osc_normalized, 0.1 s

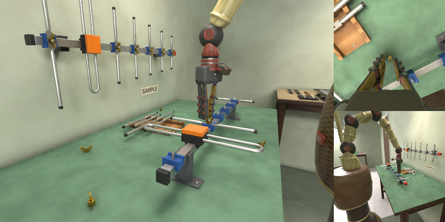R 556 -4 59, 0 -1 -100, -57 -82 1, 24. Base. Camera 427 669 246, 39 -88 -26, -92 -40 0

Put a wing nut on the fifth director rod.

[-0.002, 0.000, -0.008, 0.000, 0.000, 0.000, 0.64, 0.000, 0.000, 0.000]
